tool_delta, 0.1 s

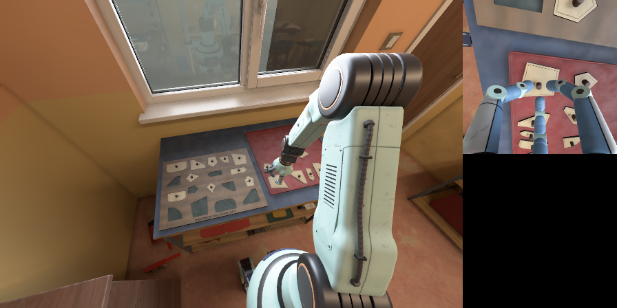R 237 698 398, 0 100 1, 16 -1 99, 26, tips 0 -21 146, 18 11 146, -18 11 146. Base. Head -13 52. Camera 754, 0 78 62, 100 0 0

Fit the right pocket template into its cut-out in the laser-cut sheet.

R490503504500499500501t500500500i501500500m500500500 B500500500 E500499
